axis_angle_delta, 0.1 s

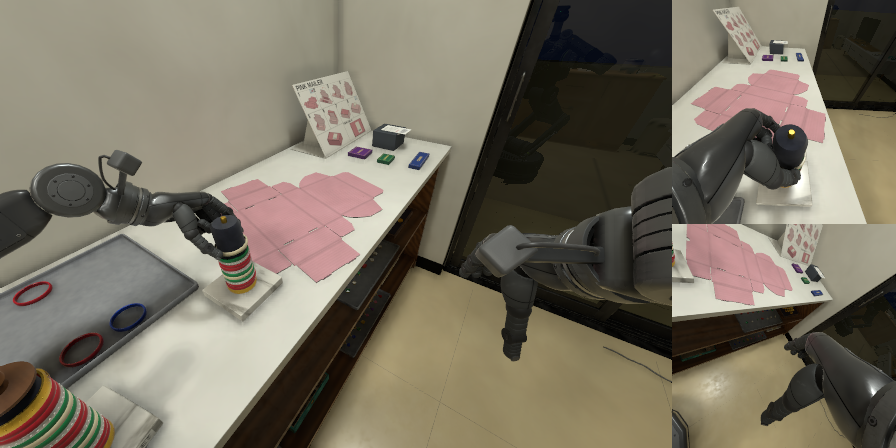R 392 -194 977, 0 0 -100, 100 0 0, 96, tips 15 -12 123, 21 106 124, 4 106 125, -13 107 122, -28 104 102. L 563 199 941, -15 -60 -78, -97 24 0, 36, tips 15 -11 125, 15 -82 126, 6 -44 68, -10 -41 61, -21 -40 55. Base. Camera 177 0 1266, 80 0 -60, 0 -100 0

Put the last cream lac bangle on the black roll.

right position: 0.0 0.0 0.0; rotation: 0.28 -0.96 0.09 0.1
left position: 0.0 0.0 -0.9; rotation: 0.00 -0.98 0.20 0.1; gripper: 2.2; thumb: 0.1 -0.4 0.0; index: 0.0 0.4 0.0; middle: 0.0 0.0 0.1; ring: 0.0 0.1 0.1; little: 0.0 0.0 0.0
base: 0.0 0.0 0.0
